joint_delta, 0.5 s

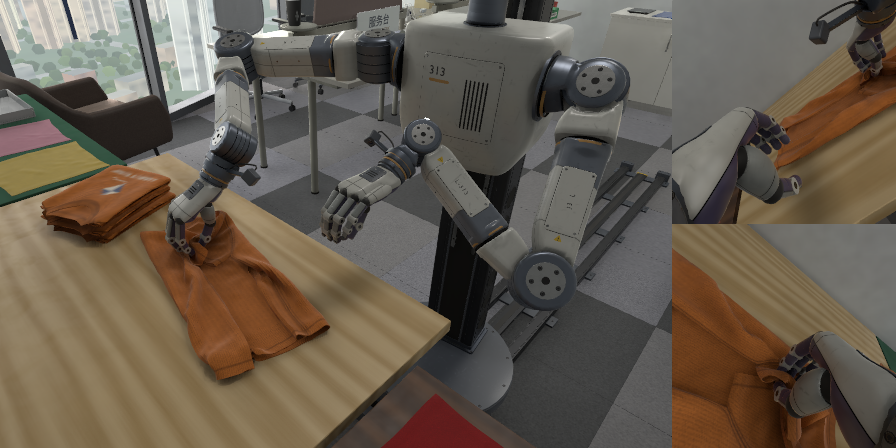R joints 82 69 -102 115 37 -60 79, 547 -337 831, 7 -2 -100, 97 -25 7, 7, tips 16 40 121, 21 60 123, 4 65 124, -12 63 122, -28 65 109. L joints 40 9 -74 131 -14 -104 60, 414 -71 907, 41 -11 -91, -88 23 -42, 44, tips 14 -17 124, 21 -76 125, 4 -76 125, -13 -77 122, -28 -78 109. Torso joints 630. Base. Camera 978 353 1387, -66 -51 -55, -61 79 0

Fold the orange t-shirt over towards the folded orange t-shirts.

R500500500500500500500493t500507498i499493499m500493500r500494500l500494500 L500500500500500500500501t500500500i500501500m500500500r500501500l500500500 B500500500
